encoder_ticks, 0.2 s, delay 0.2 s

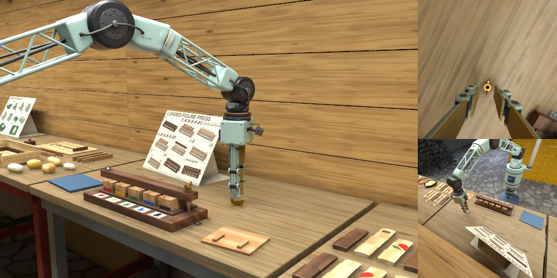R joints 13 64 53 0 62 56, 1046 -232 899, 0 0 -100, -94 -35 0, 35. Torso joints 146. Base. Camera -4 -1063 1306, 73 66 -17, 67 -74 -1
2195,2779,2656,2049,2756,2688,35,146,0,0,2048

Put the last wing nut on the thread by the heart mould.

2195,2792,2657,2049,2742,2688,35,145,0,0,2048
